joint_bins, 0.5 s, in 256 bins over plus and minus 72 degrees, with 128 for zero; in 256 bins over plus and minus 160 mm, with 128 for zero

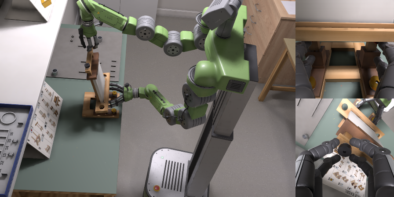R joints -7 65 40 9 115 154 -19, 672 -121 415, -2 0 -100, -78 63 2, 18, tips 18 -17 146, 18 17 147, -18 16 147, -18 -17 147. L joints -55 -1 32 43 74 75 -8, 551 -79 98, 96 18 -21, 19 -98 0, 125, tips 19 71 146, 18 -70 146, -18 -70 147, -18 70 147. Torso joints 783. Base. Camera 234 1166 1579, 4 -65 -76, -98 -18 10

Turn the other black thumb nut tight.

128 129 127 129 127 129 22 36 128 128 128 128 128 128 128 128 128 128 128 128 128 128 128 128 128 128 128 252 128 128 128 128 128 128 128 128 128 128 128 128 128 128 128 128
